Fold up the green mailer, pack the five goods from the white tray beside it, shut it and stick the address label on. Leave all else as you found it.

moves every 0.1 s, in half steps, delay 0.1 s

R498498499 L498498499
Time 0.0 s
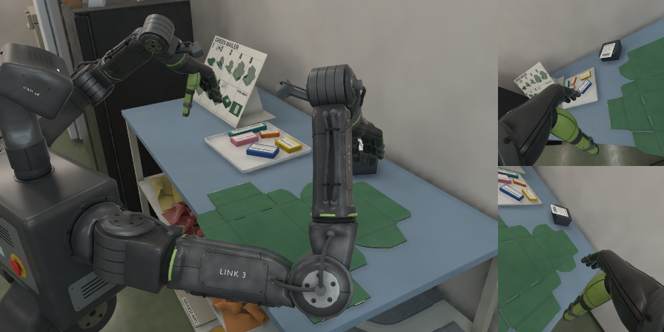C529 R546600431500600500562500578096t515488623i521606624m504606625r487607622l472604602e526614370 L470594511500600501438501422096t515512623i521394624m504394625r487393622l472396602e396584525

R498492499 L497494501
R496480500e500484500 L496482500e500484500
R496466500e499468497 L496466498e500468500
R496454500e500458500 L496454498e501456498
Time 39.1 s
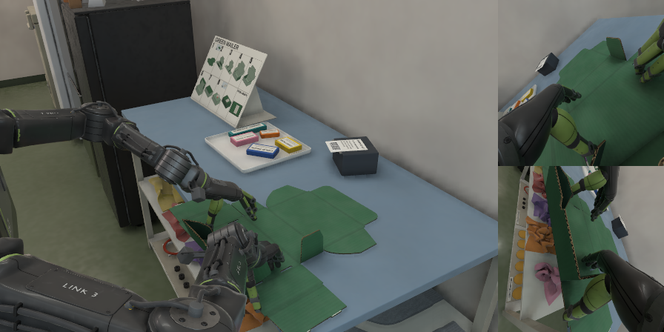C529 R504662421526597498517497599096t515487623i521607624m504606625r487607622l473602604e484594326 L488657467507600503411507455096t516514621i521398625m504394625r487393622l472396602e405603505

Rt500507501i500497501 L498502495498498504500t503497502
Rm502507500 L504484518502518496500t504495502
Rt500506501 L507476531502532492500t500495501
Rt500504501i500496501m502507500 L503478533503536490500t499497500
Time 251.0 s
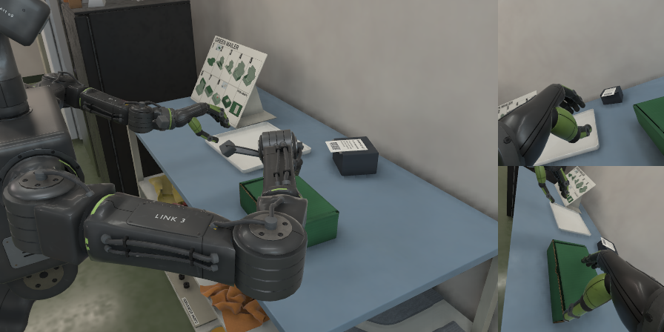C529 R514630461499599512512488599096t515488623i521605624m504606625r487607621l472604602e506587355 L478622532569572512441564451036t515479625i521428626m504428625r488427622l473425609e362594548

R511492483486466488500
R512494481488466487500
R512494481488466487500
R514492482486466488500e504486518
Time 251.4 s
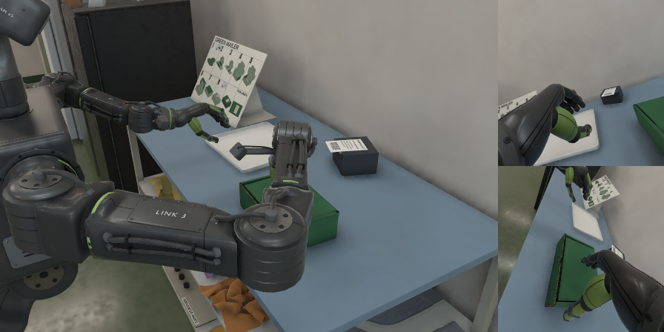C529 R517629457506600503486498599096t515488623i521605624m504606625r487607621l472604602e507585358 L478622532569572512441564451036t515479625i521428626m504428625r488427622l473425609e362594548

R511492483486466488500e505484521
R510494485489470490500e504488518
R506498488492478494500
R505494491496488495500
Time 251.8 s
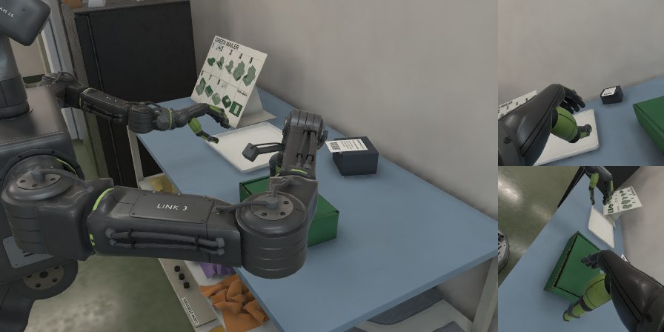C529 R519628454513599497467507594096t515488623i521605624m504606625r487607621l472604602e507583360 L478622532568572512441564451036t515479625i521428626m504428625r488427622l473425609e362594548

hold
hold
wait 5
B501501498
B508508486
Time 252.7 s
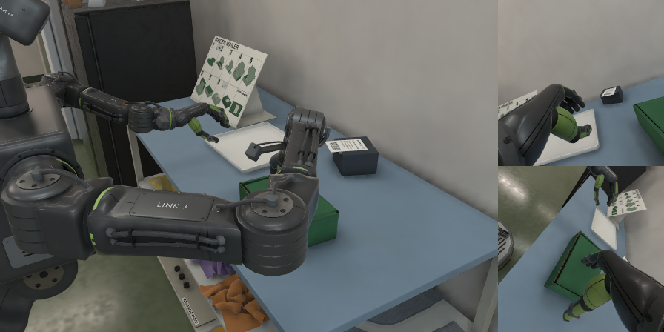C529 R520628454514599496464509593096t515488623i521605624m504606625r487607621l472604602e507583361 L478622532569572512441564451036t515479625i521428626m504428625r488427622l473425609e362594548

B520519468
B530529452
R506504511 B535533445
B533531447
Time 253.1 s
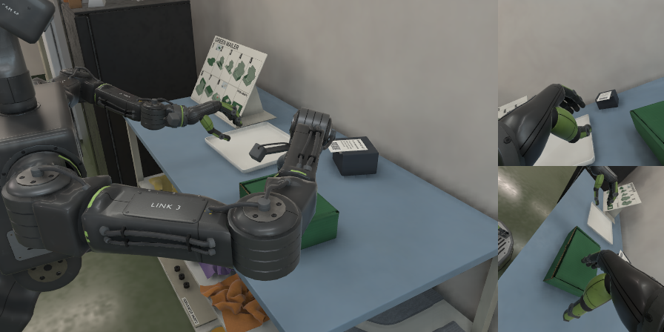C529 R525628452514599496472508596096t515488623i521605624m504606625r487607621l472604602e505583361 L490621533570572506437565456036t515479625i521428626m504428625r488427622l473425609e377594560

B526525458
B514514477
L492488485502500499500
hold
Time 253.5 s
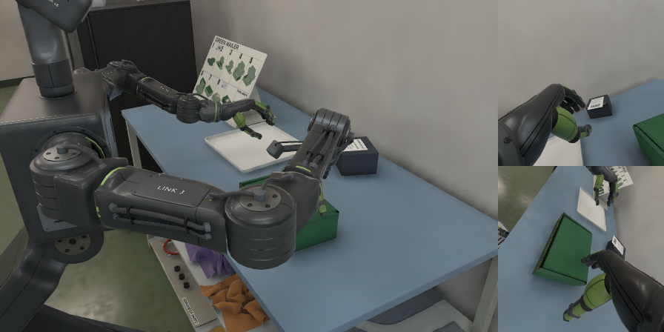C529 R535629452513599493484509598096t515488623i521605624m504606625r487607621l472604602e502583362 L510623537569572497432564464036t515479625i521428626m504428625r488427622l473425609e400594576

hold
hold
hold
L501502502
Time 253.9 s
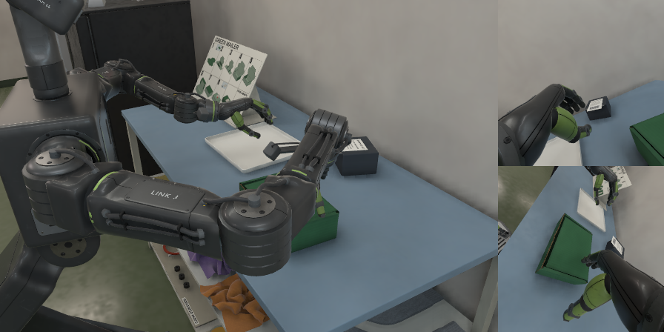C529 R534628450513599494484508598096t515488623i521605624m504606625r487607621l472604602e503583362 L509621536570572498433565464036t515479625i521428626m504428625r488427622l473425609e399594576

hold
hold
hold
L504502501502500499500
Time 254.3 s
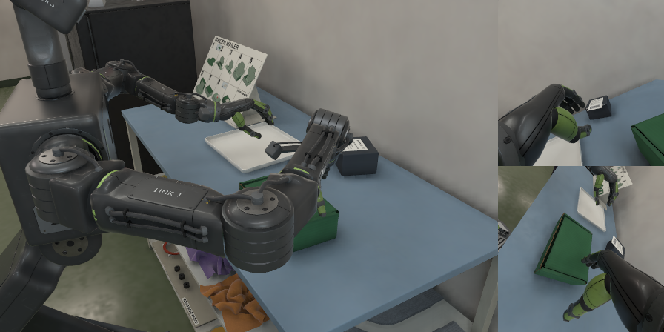C529 R534628451513599493484509598096t515488623i521605624m504606625r487607621l472604602e503583362 L509622536570572498432564464036t515479625i521428626m504428625r488427622l473425609e399594576

L530520510508504494500
L559540520513508489500
L572552526516508486500
L574550526519508484500
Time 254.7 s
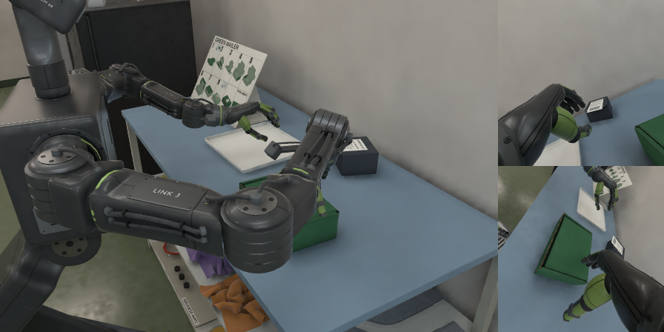C529 R534628451513599493484509598096t515488623i521605624m504606625r487607621l472604602e503583362 L518628540573568500435570471036t515479625i521428626m504428625r488427622l473425609e405601574

L574550526519508484500e547550480
L574550526519508482500e551550474
L574550526519508482500
L572548526517508484500
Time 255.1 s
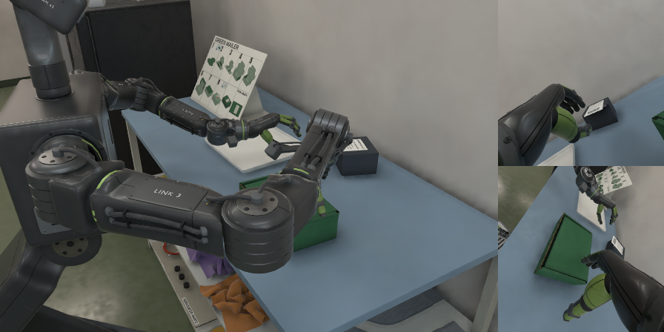C529 R534628451513599493484509598096t515488623i521605624m504606625r487607621l472604602e503583362 L535639546581559504442581486036t515479625i521428626m504428625r488427622l473425609e416612569

L558542522513506489500
L539528515510504492500
L519512507505502495500
L506500502
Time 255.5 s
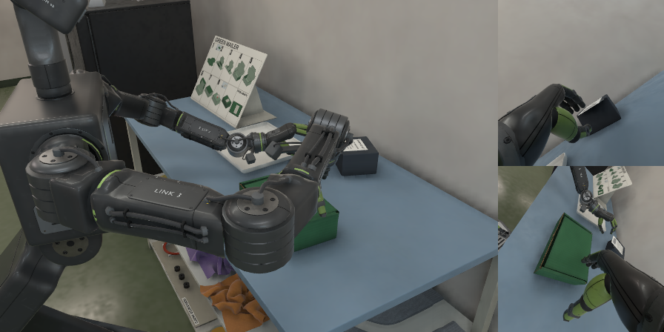C529 R534628451513599493484509598096t515488623i521605624m504606625r487607621l472604602e503583362 L546646550585553506448585495036t515479625i521428626m504428625r488427622l473425609e422618564

hold
hold
hold
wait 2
L499496498
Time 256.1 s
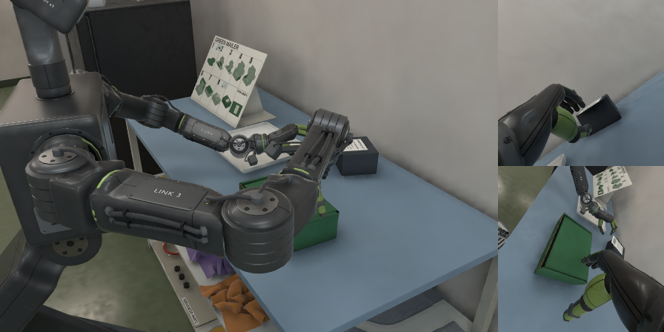C529 R534628451513599493484509598096t515488623i521605624m504606625r487607621l472604602e503583362 L547646551585552506448586496036t515479625i521428626m504428625r488427622l473425609e423619563

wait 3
L521498499
L543500501
L554498500
L549494501
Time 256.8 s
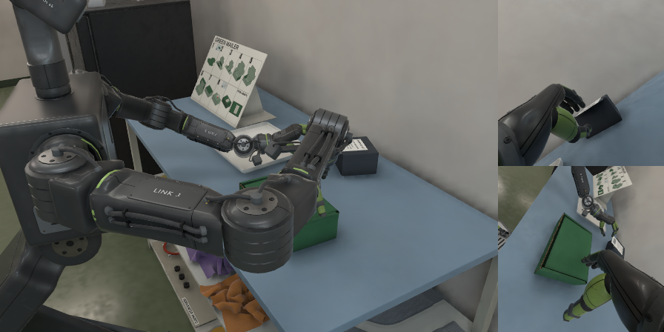C529 R534628451513599493484509598096t515488623i521605624m504606625r487607621l472604602e503583362 L553647551585552506448586496036t515479625i521428626m504428625r488427622l473425609e430620560

L539492502
L527494501
L513494499
hold
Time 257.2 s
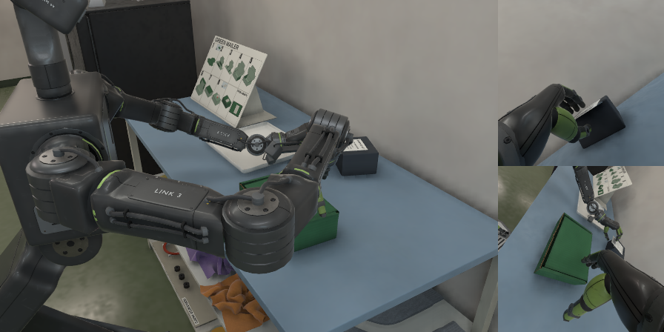C529 R534628451513599493484509598096t515488623i521605624m504606625r487607621l472604602e503583362 L561646552585552506448586496036t515479625i521428626m504428625r488427622l473425609e436620557

hold
Lt500493500i500506500m500505500r500506500l499504500
hold
Lt500493500i500506500m500505500r500506500l500504500
Lt500494500i500506500m500505500r500506500l500505500
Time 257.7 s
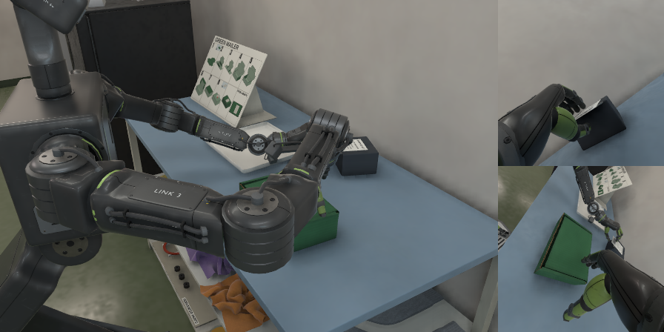C529 R534628451513599493484509598096t515488623i521605624m504606625r487607621l472604602e503583362 L561646552585552506448586496027t515474625i521432626m504431625r488431622l472428609e436620557

Lt500495500i500506500m500505500r500506500l500505500
Lt500495500i500506500m500505500r500506500l500505500
Lt500495500i500506500m500505500r500506500l500505500
Lt500495500i500506500m500505500r500506500l500506500
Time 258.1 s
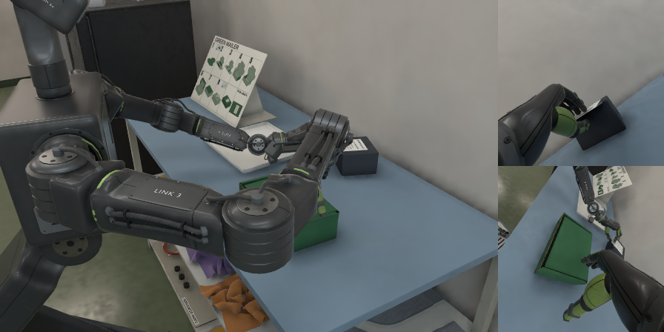C529 R534628451513599493484509598096t515488623i521605624m504606625r487607621l472604602e503583362 L561646552585552506448586496015t515468625i521439626m504437625r488438622l472433609e436620557

Lt500495500i500501500m500505500r500506500l500505500
Lt500494500m500505500r500506500l500506500
Lt500494500m500501500r500503499l500506500
Lt500498499i499504499m500501499l500507500
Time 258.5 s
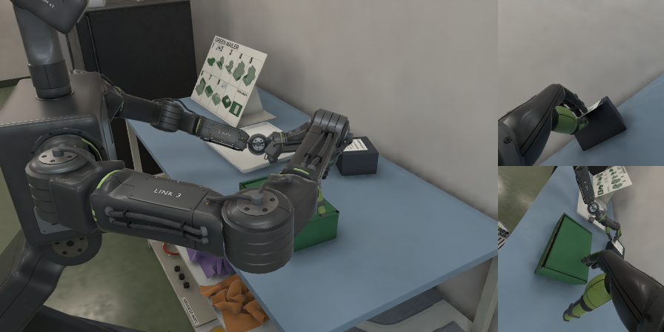C529 R534628451513599493484509598096t515488623i521605624m504606625r487607621l472604602e503583362 L561645552586551506449586496005t515462625i522441626m504442626r487444622l472440609e436620557

Lt501495497i499506498m500502498r500503499
Lt501493496i499507498m500504498
Lt501491497i500507498m500504499r501503499
Lm500504499r501504498
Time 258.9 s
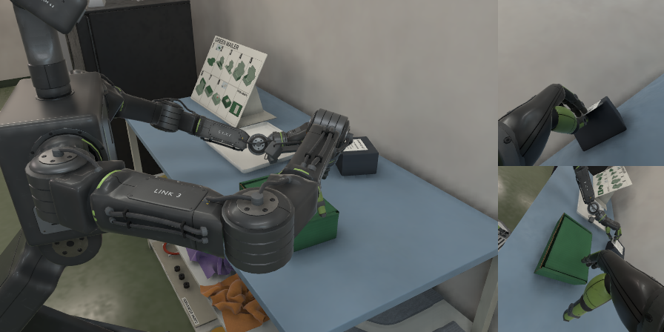C529 R534628451513599493484509598096t515488623i521605624m504606625r487607621l472604602e503583362 L561645552586551506449586496001t515459623i521443625m504442625r487445622l472447609e436620557

Lt501491497
Li499507498
Lr500503499
hold
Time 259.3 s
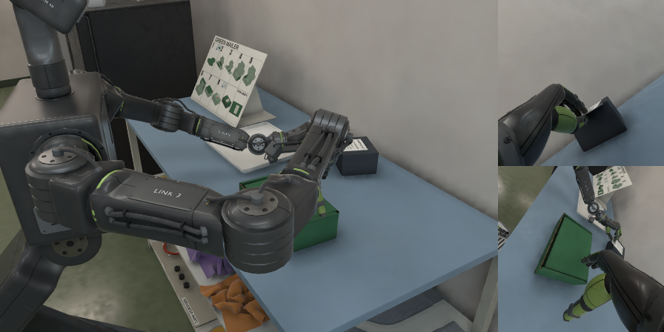C529 R534628451513599493484509598096t515488623i521605624m504606625r487607621l472604602e503583362 L561645552586551506449586496000t515458624i521444626m504442625r487445622l472447609e436620557

hold
L500480500
L502458499e499482512
L504444499500500500500
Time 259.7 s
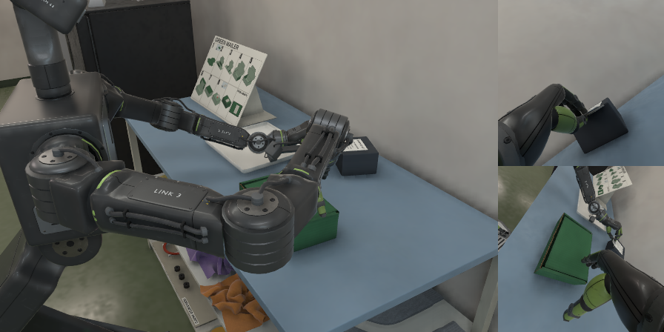C529 R534628451513599493484509598096t515488623i521605624m504606625r487607621l472604602e503583362 L561642552585552506448586496000t515457623i521445625m504444625r487447621l472447609e435618558

L502440499t500493498l500501500
L502438499m500502499
L506440500
L506444500i500506498m501503499
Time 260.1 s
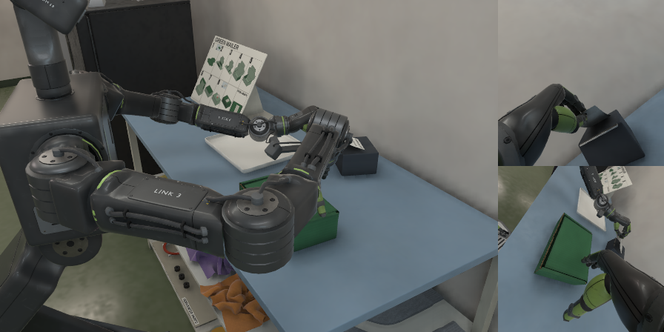C529 R534628451513599493484509598096t515488623i521605624m504606625r487607621l472604602e503583362 L562630552585552506448586496000t515456623i520445625m504444625r488448621l472447609e435614560

L506444500
L504454499
L502466499
L500480500
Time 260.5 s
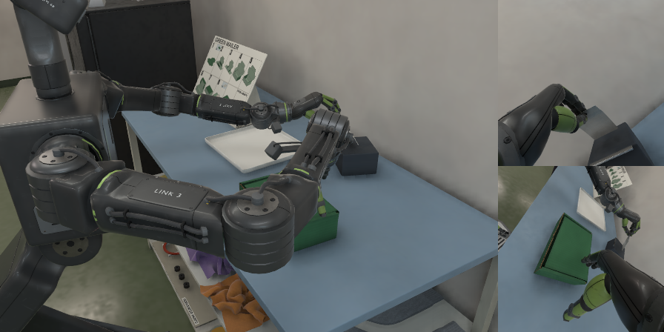C529 R534628451513599493484509598096t515488623i521605624m504606625r487607621l472604602e503583362 L564621552585552506448586496000t515457623i521446625m505444625r488448621l472448609e436610562

hold
hold
hold
L483486456501498496500e501488504
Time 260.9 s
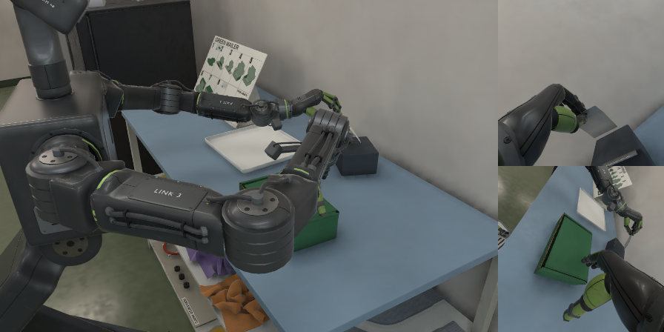C529 R534628451513599493484509598096t515488623i521605624m504606625r487607621l472604602e503583362 L564620552585552506448586496000t515457623i521446625m505444625r488448621l472448609e436608562

L469478415502494494500e500482506
L461476398501492496500
L463476399501492496500
L463476399501494496500
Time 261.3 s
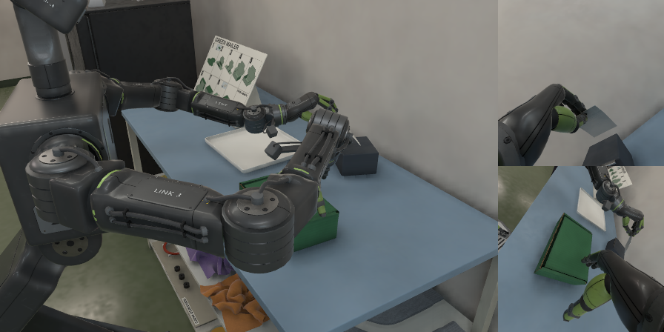C529 R534628451513599493484509598096t515488623i521605624m504606625r487607621l472604602e503583362 L558616535587549510451587494000t515457623i521446625m505444625r487448621l472448609e436606563

L463478399501494496500e526508482
L465476401501494496500e533508476
L465474401501494496500e538514467
L463474401501492496500e542518460
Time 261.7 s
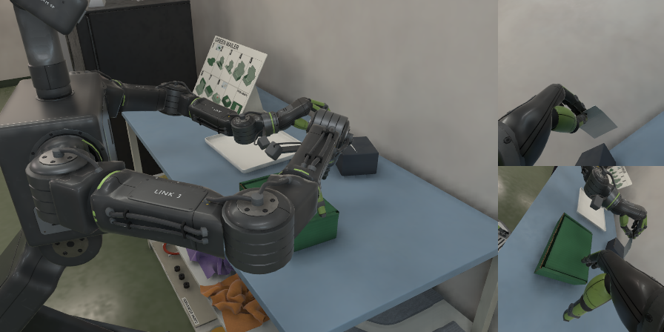C529 R534628451513599493484509598096t515488623i521605624m504606625r487607621l472604602e503583362 L550611512587546515454589493000t515457623i521446625m505444625r488448621l472448609e443609558

L463476401502492494500e547520451
L465478401502494494500e549522443
L465476401501494496500e550520437
L463476401501492496500e553520427
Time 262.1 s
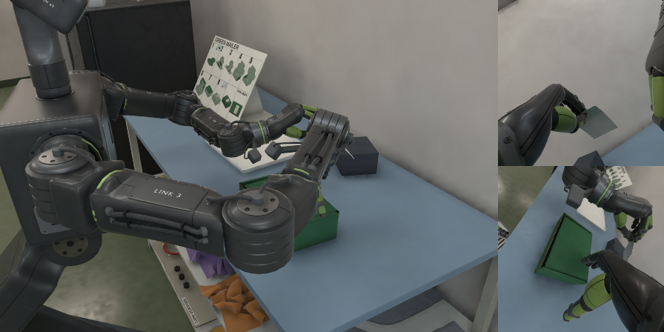C529 R534628451513599493484509598096t515488623i521605624m504606625r487607621l472604602e503583362 L543607493588543520458590491000t515457623i521446625m505445625r488448621l472448609e450612550

L464476405501492496500e550516422
L470482421501494496500e539512434
L478486444
L488492474501498498500
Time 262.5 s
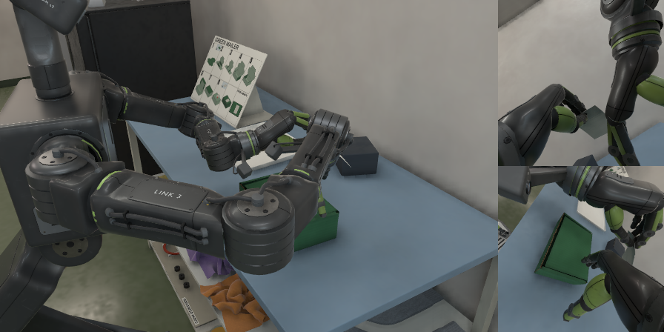C529 R534628450513599494484509598096t515488623i521605624m504606625r487607621l472604602e503583362 L536602474588541524460591490000t515457623i521446625m505445625r488448621l472448609e462616532

L496496493
L498498501
hold
hold
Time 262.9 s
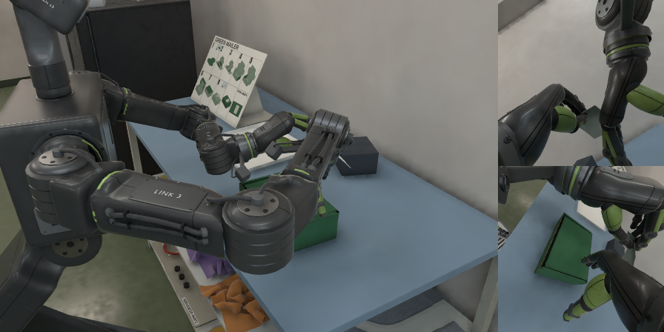C529 R534628451513599494484509598096t515488623i521605624m504606625r487607621l472604602e503583362 L536602472588541525461591489000t515457623i521446625m505445625r488448621l472448609e462616531

hold
hold
L497498503
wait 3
B497497505
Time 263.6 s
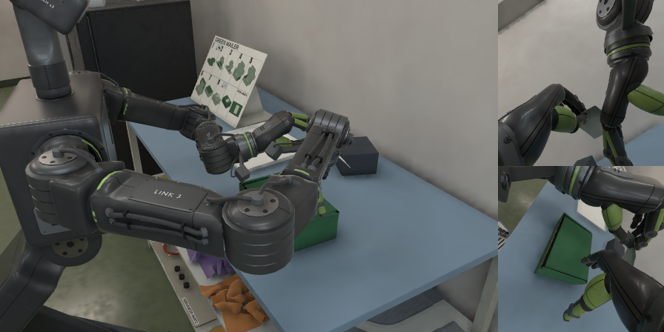C529 R534628451513599494484509598096t515488623i521605624m504606625r487607621l472604602e503583362 L536602473588541525461591489000t515457623i521446625m505445625r488448621l472448609e462616531

B487489519
B476479536
B469472547
B469473546
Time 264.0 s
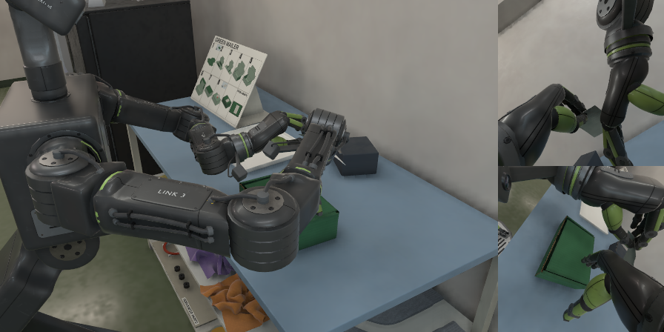C529 R530629453513599494479509597096t515488623i521605624m504606625r487607621l472604602e503583362 L531603476586541529461591487000t515457623i521446625m505445625r488448621l472448609e453616529

B476480534
B489491515
hold
hold
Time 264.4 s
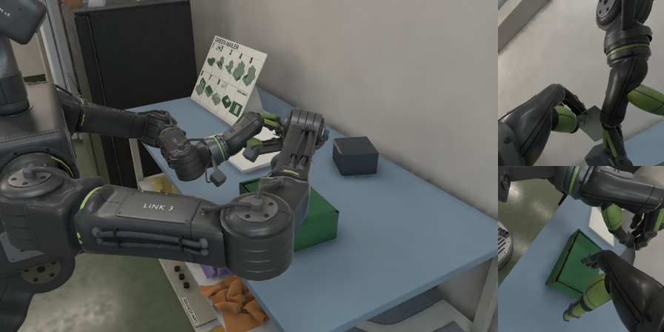C529 R520628452514599496469508595096t515488623i521605624m504606625r487607621l472604602e504583362 L519601474583540538463592484000t515457623i521446625m505445625r488448621l472448609e437616522

hold
hold
hold
hold
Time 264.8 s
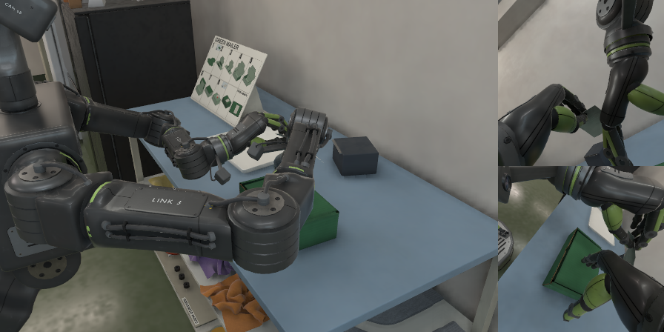C529 R521628454514599495469509595096t515488623i521605624m504606625r487607621l472604602e504583361 L520602476583541538463591484000t515457623i521446625m505445625r488448621l472448609e438616522

hold
hold
hold
R525504489500506500500 L496528500
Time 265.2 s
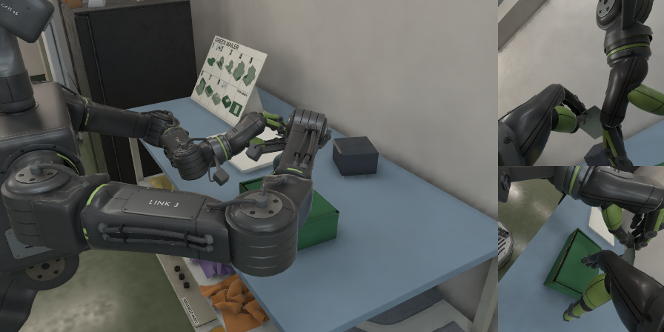C529 R521628453514599496469509595096t515488623i521605624m504606625r487607621l472604602e504583361 L520602476583541538463591484000t515457623i521446625m505445625r488448621l472448609e438616522

R553512480500514500500 L493560501
R565516476500516500500 L495574502e479532497
R564514480501516498500 L497570503e484526497
R551512483499514497500 L495556502498500499500e486522496
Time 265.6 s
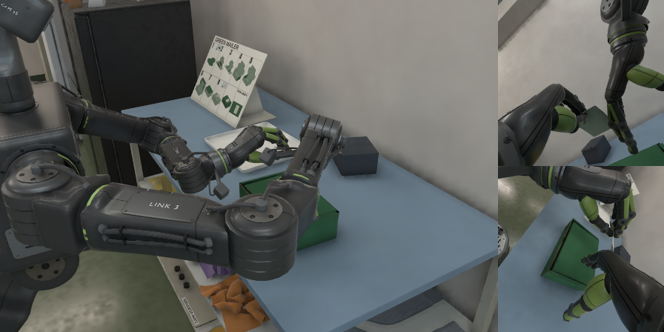C529 R531631450513599495477508597096t515488623i521605624m504606625r487607621l472604602e504584361 L519613476583541538463591484000t515457623i521446625m505445625r488448621l472448609e435621522

R534508487499510497500 L495540502e488518497
R516502494 L496520500e495508498
hold
L497498501
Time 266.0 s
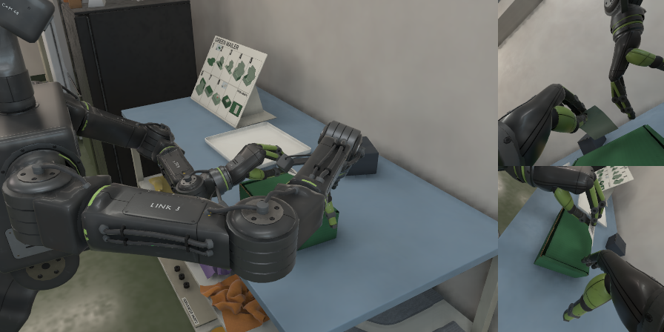C529 R539633447514599493484509598096t515488623i521605624m504606625r487607621l472604602e504585361 L519622476583541538463591483000t515457623i521446625m505445625r488448621l472448609e433625521

hold
hold
hold
R497496503
hold
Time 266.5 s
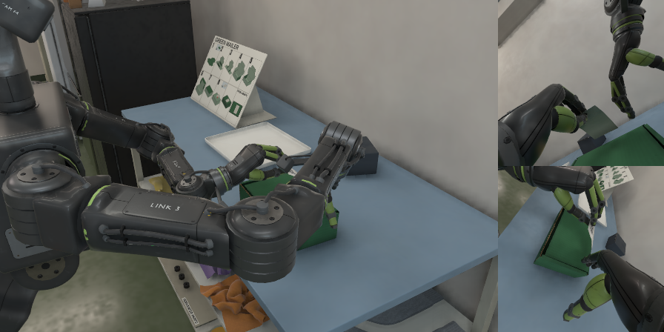C529 R539633447514599493484509598096t515488623i521605624m504606625r487607621l472604602e504585361 L519622476583541538463591483000t515457623i521446625m505445625r488448621l472448609e433625521

R497496503 L497498501
hold
hold
hold
L496510500500502500500
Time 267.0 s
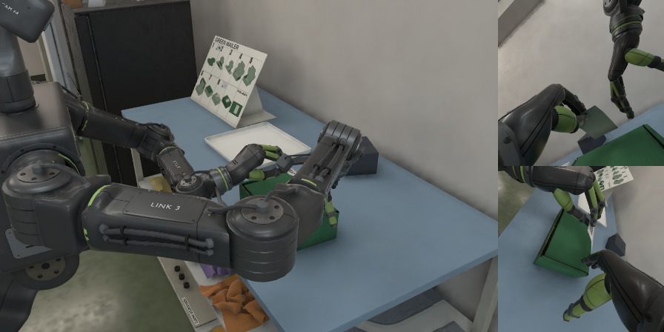C529 R539633448514599493484509598096t515488623i521605624m504606625r487607621l472604602e504585361 L519622476583541538463591483000t515457623i521446625m505445625r488448621l472448609e433625521

L496524500
L494530499
R495498506 L490528498500502500500
R482504531 L486526496
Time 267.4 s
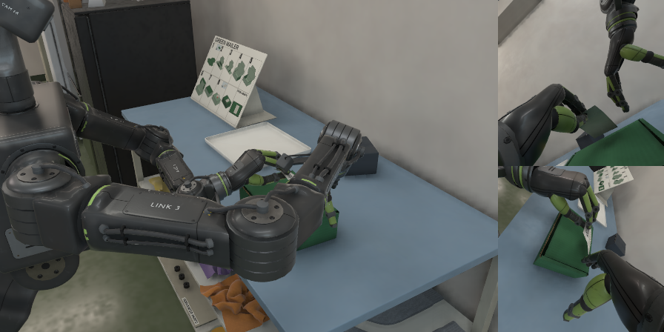C529 R539633448514599493484509598096t515488623i521605624m504606625r487607621l472604602e504585361 L519627476583541537463591483000t515457623i521446625m505445625r488448621l472448609e431626521

R470508559 L485524495t501494498i500507497m499503499
R463512573500502500500 L485526495e495510496
R464514571 L485526495e495508496
R471528555 L485524495e494510495
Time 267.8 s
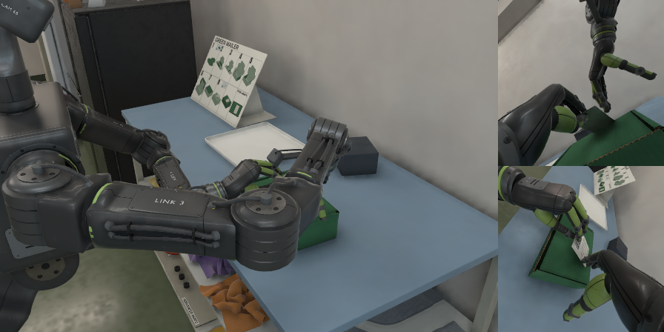C529 R533635460514599493485509598096t515488623i521605624m504606625r487607621l472604602e505586371 L516634475584541536462591484000t515457624i521446625m504445625r488448621l472448609e429630520

R479540537 L485526493e494512495
R488542517 L489522495
R496534505 L495514498
R498524499e500506504 L496506500
